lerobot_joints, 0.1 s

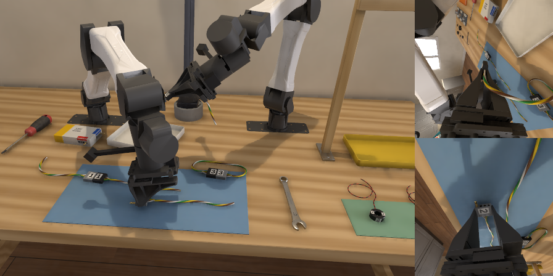R joints 35 49 57 70 85 -60, 455 -51 20, 1 11 -99, -100 -9 -2, 31. L joints 36 -14 122 25 57 64, 260 0 196, 19 -80 -57, -13 55 -82, 9. Camera 979 134 502, -85 -6 -52, -7 100 1
{"right_j1.pos": 35.1, "right_j2.pos": 48.7, "right_j3.pos": 57.2, "right_j4.pos": 70.0, "right_j5.pos": 85.3, "right_j6.pos": -60.2, "right_grip.pos": 42, "left_j1.pos": 36.0, "left_j2.pos": -14.5, "left_j3.pos": 122.1, "left_j4.pos": 24.6, "left_j5.pos": 57.4, "left_j6.pos": 64.1, "left_grip.pos": 12}

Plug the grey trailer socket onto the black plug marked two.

{"right_j1.pos": 35.1, "right_j2.pos": 48.7, "right_j3.pos": 53.8, "right_j4.pos": 73.5, "right_j5.pos": 85.0, "right_j6.pos": -57.4, "right_grip.pos": 35, "left_j1.pos": 36.0, "left_j2.pos": -14.5, "left_j3.pos": 122.1, "left_j4.pos": 24.6, "left_j5.pos": 57.4, "left_j6.pos": 64.1, "left_grip.pos": 5}
